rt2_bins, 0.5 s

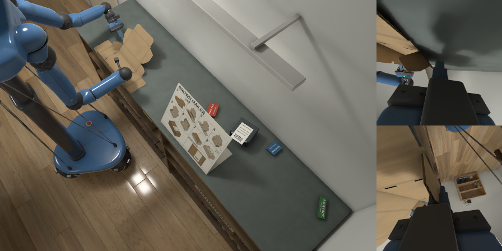R 387 -66 36, -7 69 -72, -100 -1 8, 7. L 579 146 46, -4 -80 -60, 100 -1 -5, 0. Base. Camera 80 -1269 1574, 26 37 -89, 79 -61 -2

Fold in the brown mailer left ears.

0 136 128 125 127 201 129 255 92 138 112 163 89 124 254 128 128 128
